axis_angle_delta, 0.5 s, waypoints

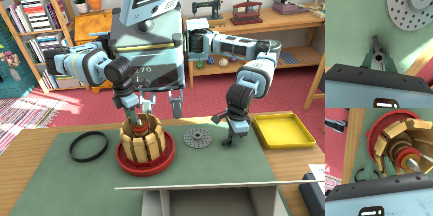R 523 -40 146, 0 0 -100, 79 61 0, 30. L 539 342 28, -1 -3 -100, -99 -11 2, 31. Base. Camera 1116 170 644, -79 -11 -60, -6 99 -12

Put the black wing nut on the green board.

right position: 0.0 0.1 0.0; rotation: 0.69 0.63 0.36 0.5; gripper: 0.0
left position: 0.0 0.1 0.0; gripper: 4.6
base: 0.0 0.0 0.0
